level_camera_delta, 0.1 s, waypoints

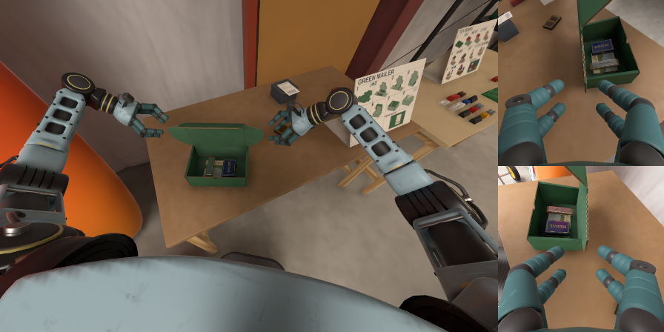R 93 434 422, -71 68 17, 6 -19 98, 43, tips 18 -30 131, 19 29 131, -19 30 131, -19 -30 131. L -324 431 452, 73 68 7, -10 20 -98, 44, tips 19 30 131, 19 -30 131, -19 -30 131, -19 30 131. Base. Head 10 57. Camera 632, 0 84 54, 100 0 0

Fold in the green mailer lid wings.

R448542518498498501479t500512500i500489500m500489500r500511500 L536544497496492500481t500490500i500511500m500509500r500489500 B499500500 E499500
